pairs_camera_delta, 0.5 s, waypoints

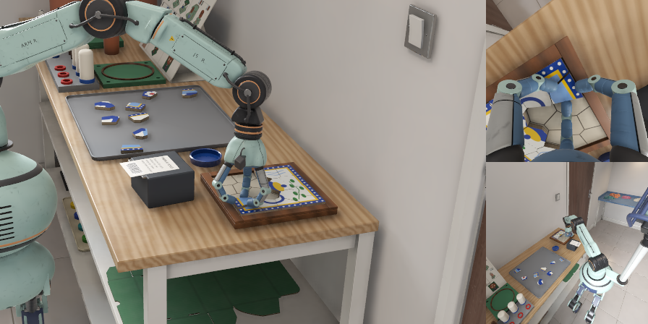R -3 89 1674, -9 96 26, -78 -23 58, 31, tips 0 -24 133, 20 11 133, -21 11 132. Base. Camera 813, 4 -91 -42

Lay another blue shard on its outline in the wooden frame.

position x=+0 y=+0 z=+0 grip=-15 thumb thumb_x=+0 thumb_y=+2 thumb_z=-2 index index_x=-2 index_y=+0 index_z=-2 middle middle_x=+2 middle_y=-3 middle_z=-1 | base forward=-1 left=+0 turn_left=+0.0
